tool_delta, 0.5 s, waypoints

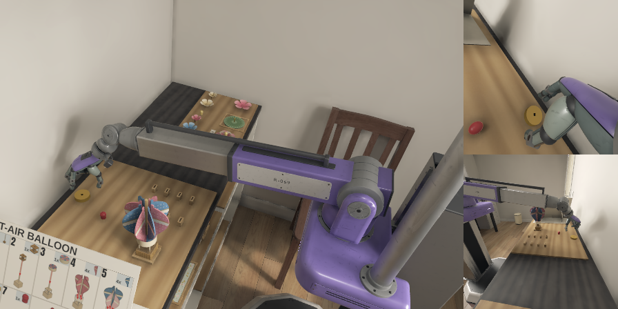R -379 934 912, 2 100 -5, -99 1 -13, 70, tips 15 5 122, 24 90 123, 6 90 123, -9 31 78, -19 32 70. Base. Camera 1026, 8 63 78, 99 -13 0

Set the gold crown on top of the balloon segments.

R482522515498494504501t500500500i500500500m500500500r500500500l501500500
